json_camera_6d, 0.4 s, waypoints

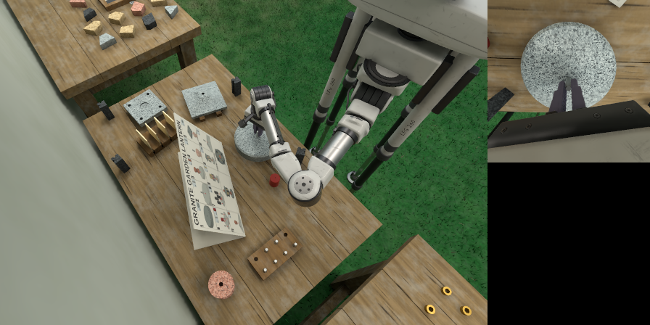R 60 -127 1154, 0 46 89, -79 -54 28, 11. Base. Camera 1042, 0 -46 -89
{"arm": {"position": [0.060, -0.127, 1.154], "rotation": [-0.612, 0.703, -0.361, -0.791, -0.545, 0.280], "gripper": 0.011}, "base": [0.000, 0.000, 0.000]}

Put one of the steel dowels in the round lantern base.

{"arm": {"position": [0.060, -0.122, 1.164], "rotation": [-0.612, 0.706, -0.357, -0.791, -0.541, 0.286], "gripper": 0.000}, "base": [0.000, 0.000, 0.000]}
